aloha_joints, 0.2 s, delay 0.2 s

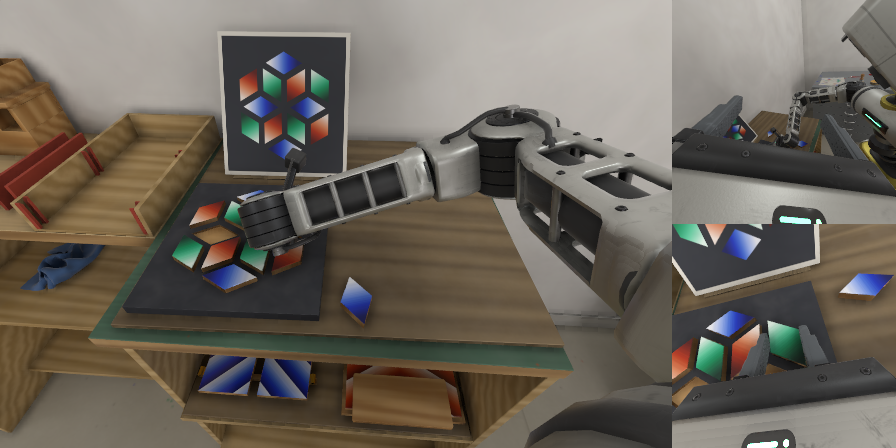R joints 78 28 -101 101 -154 91 109, 551 -154 45, 70 -36 -61, -46 -89 0, 42. L joints 75 42 -13 88 -47 86 -47, 402 184 503, -3 -100 -7, -93 5 -37, 110. Torso joints 413. Base. Head -25 43. Camera 115 -35 431, 66 -31 -68, -42 -91 0
[1.302, 0.734, -0.224, 1.536, -0.825, 1.504, -0.822, 1.00, 1.366, 0.486, -1.760, 1.755, -2.688, 1.590, 1.899, 0.38, 0.413, 0.000, 0.000, 0.000, -0.433, 0.752]

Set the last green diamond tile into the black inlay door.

[1.302, 0.734, -0.224, 1.536, -0.825, 1.504, -0.822, 1.00, 1.362, 0.485, -1.762, 1.751, -2.692, 1.587, 1.901, 0.52, 0.412, 0.000, 0.000, 0.000, -0.433, 0.752]
